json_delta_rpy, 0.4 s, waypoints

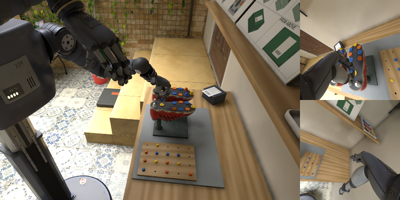R 438 55 613, 0 0 -100, 100 0 0, 96, tips 15 -12 123, 21 106 124, 4 106 125, -13 107 122, -28 104 102. L 428 452 254, -1 -1 -100, -67 -74 1, 7, tips 14 -33 125, 24 -54 126, 6 -55 125, -10 -42 58, -22 -41 52. Base. Camera 718 -269 843, -35 71 -61, 89 45 0

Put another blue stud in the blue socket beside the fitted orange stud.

{"right": {"position": {"x": 0.0, "y": -0.2, "z": -0.1}}, "left": {"position": {"x": 23.0, "y": 164.0, "z": 9.3}, "rotation": {"roll": 0.4, "pitch": -0.3, "yaw": 16.3}, "grip": 0.00, "thumb": {"thumb_x": 1.4, "thumb_y": -8.0, "thumb_z": -1.9}, "index": {"index_x": -1.4, "index_y": 4.9, "index_z": -1.7}, "middle": {"middle_x": -0.1, "middle_y": 2.7, "middle_z": -1.1}, "ring": {"ring_x": -0.4, "ring_y": 0.5, "ring_z": 0.5}, "little": {"little_x": 0.3, "little_y": 0.0, "little_z": -0.1}}, "base": {"forward": -0.1, "left": 0.1, "turn_left": 0.0}}
